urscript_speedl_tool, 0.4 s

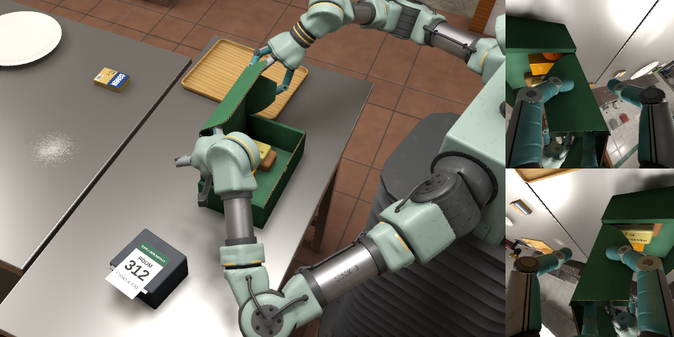R 32 952 1063, -65 73 -21, 34 4 -94, 59, tips 0 -38 147, 33 16 146, -32 19 147. L -79 950 827, -28 71 64, -94 -5 -35, 58, tips 0 38 147, 33 -16 146, -31 -20 146. Base. Camera 2019, 2 77 64, 100 -3 0

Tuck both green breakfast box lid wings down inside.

speedl(in_tool([-0.002, 0.008, 0.002, 0.02, -0.06, 0.07]), a=5) # right
rq_move(147) # right
set_thumb([0.000, 0.000, 0.000]) # right
set_index([-0.002, 0.008, -0.002]) # right
set_middle([0.000, 0.000, 0.000]) # right
speedl(in_tool([-0.002, -0.006, 0.002, -0.02, -0.05, -0.07]), a=5) # left
rq_move(143) # left
set_thumb([0.000, 0.000, 0.000]) # left
set_index([-0.001, -0.007, 0.002]) # left
set_middle([-0.003, 0.001, 0.002]) # left
set_base([0.000, 0.000, 0.000])
